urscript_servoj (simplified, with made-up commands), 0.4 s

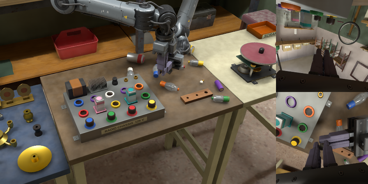R joints 0 2 -54 89 -19 -88 35, 250 70 175, 0 0 -100, -62 79 0, 12. L joints -7 26 -70 58 36 53 32, 246 75 144, 62 -79 2, 79 62 0, 7. Torso joints 724. Base. Camera 1132 -442 880, -70 32 -64, 41 91 2
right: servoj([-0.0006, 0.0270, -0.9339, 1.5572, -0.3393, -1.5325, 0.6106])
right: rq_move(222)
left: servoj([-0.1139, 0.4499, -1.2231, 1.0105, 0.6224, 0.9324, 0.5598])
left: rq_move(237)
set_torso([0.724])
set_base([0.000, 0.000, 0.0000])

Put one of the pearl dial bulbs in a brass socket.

right: servoj([-0.0023, 0.0271, -0.9347, 1.5591, -0.3397, -1.5320, 0.6105])
right: rq_move(255)
left: servoj([-0.1119, 0.4467, -1.2232, 1.0085, 0.6213, 0.9320, 0.5591])
left: rq_move(196)
